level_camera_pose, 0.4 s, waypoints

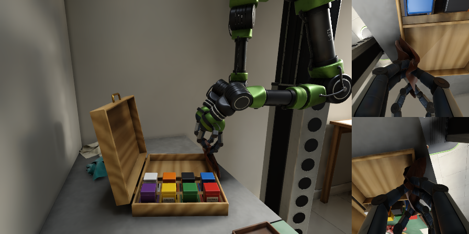R 128 281 756, -2 98 -21, 100 1 -4, 0, tips 0 -7 144, 12 8 146, -12 6 146. L 129 280 676, -2 97 25, -99 -6 14, 0, tips 0 6 144, 12 -7 146, -12 -8 146. Base. Camera 399, 0 22 98, 100 0 0
R532570439498598479600501496000t500500500i500500500m500500500 L532570419498597525401494514000t500500500i500500500m500500500 B500500500

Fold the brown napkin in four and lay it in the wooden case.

R523574439501598481600498496000t500505498i500497498m500495498 L523573419501596526401497515000t500496499i500503499m500505498
